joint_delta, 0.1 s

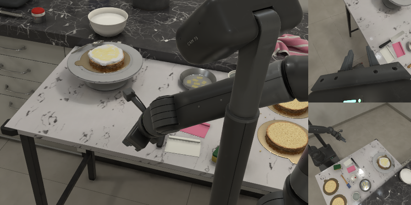R joints -99 -13 -12 136 -50 32 -135, 167 414 212, 40 50 -77, 91 -28 30, 40. Camera -585 163 944, 76 20 -62, 27 -96 3

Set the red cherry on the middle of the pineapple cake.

R541487445547432410517487
